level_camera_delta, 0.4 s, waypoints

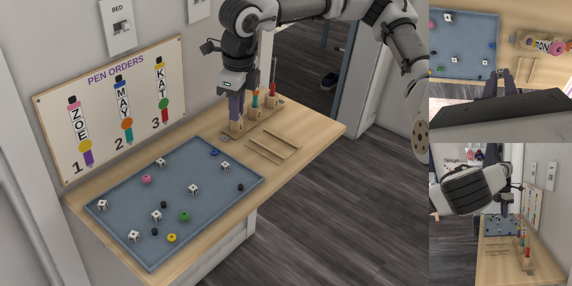R 47 536 738, 0 100 0, 44 0 90, 15. Camera 670, 0 65 76, 100 1 0

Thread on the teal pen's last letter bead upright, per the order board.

R542454596500519500485
